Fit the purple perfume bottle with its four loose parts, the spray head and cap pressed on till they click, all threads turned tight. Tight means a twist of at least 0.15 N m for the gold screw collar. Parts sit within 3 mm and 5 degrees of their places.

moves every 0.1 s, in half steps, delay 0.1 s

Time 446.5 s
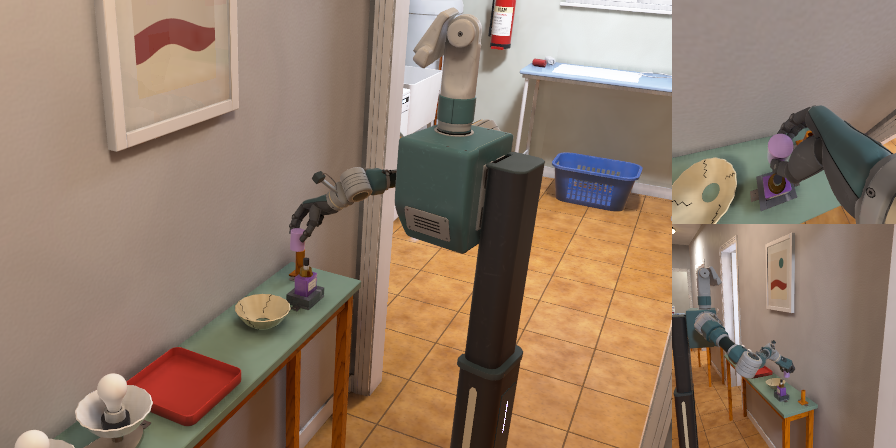C524 R486701694456587476453501588033t515522624i523570625m506570625r490543556l478541551e596655712

R513500484501502497500t503536487i498481494m499483493
R524504472500502496500t504542483i498477493m499480492
R527512469500500496500t505543482i497476492m499478491
R524522472500500496500
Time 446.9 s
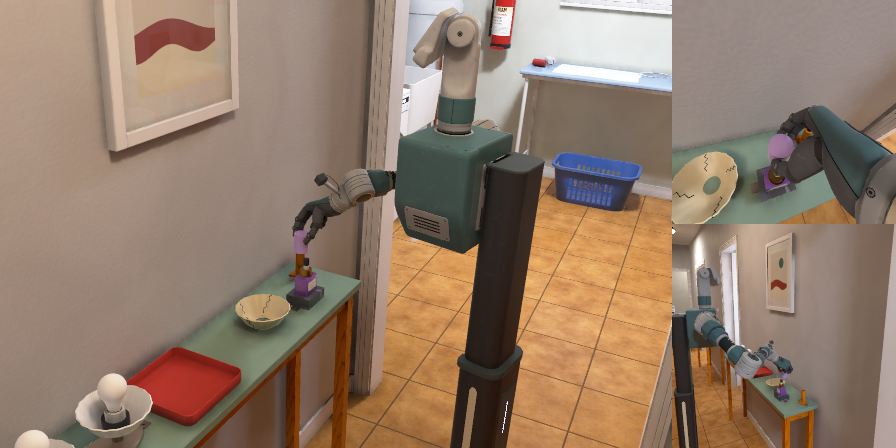C524 R489702691458587477454501589032t514522624i524570625m505570625r490543556l478541551e597656712

R514534482500500496500
R505542490
R500538496e500508496
R501532497
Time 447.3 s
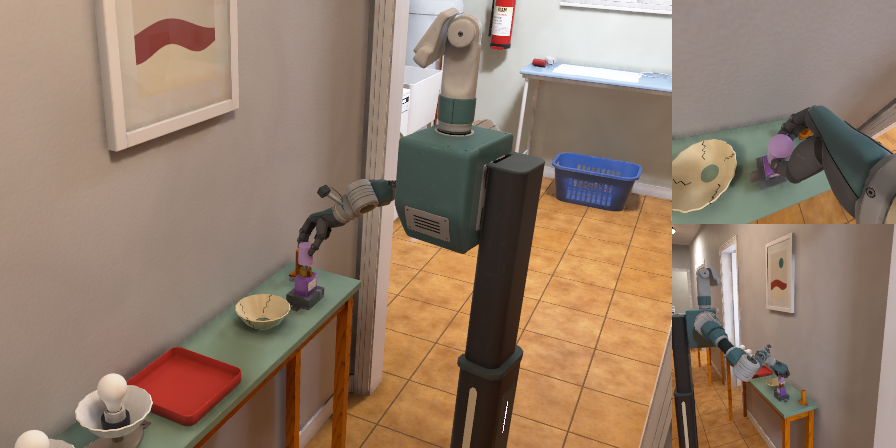C524 R491710688460589477454502589032t514522624i522570625m504569625r490543556l478541551e598659710

R499524498
R500522496
R500520496
R501520497
